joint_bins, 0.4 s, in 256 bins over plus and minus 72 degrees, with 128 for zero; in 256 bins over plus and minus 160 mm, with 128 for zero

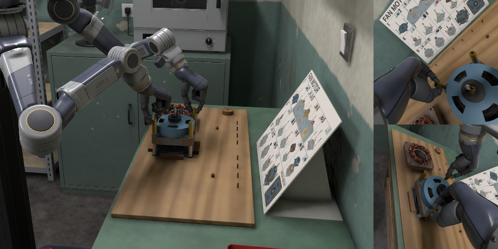R joints 45 53 -82 111 53 -72 6, 433 -51 130, -1 -1 -100, 63 78 -1, 0, tips 17 38 123, 17 56 124, 6 44 68, -9 40 59, -21 40 54. L joints 24 49 -64 94 23 -83 39, 545 59 129, 0 0 -100, -99 17 0, 1, tips 14 -36 124, 16 -58 125, 7 -45 63, -10 -43 56, -22 -42 51. Torso joints 644. Base. Camera 658 -1272 643, -9 92 -39, 99 11 2

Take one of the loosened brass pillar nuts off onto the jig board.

113 142 137 93 189 114 30 1 128 128 128 128 127 127 128 128 126 128 129 126 128 129 126 128 128 128 128 128 128 128 0 129 128 128 128 128 128 128 128 128 128 128 128 128 128 128 127 128 128 128
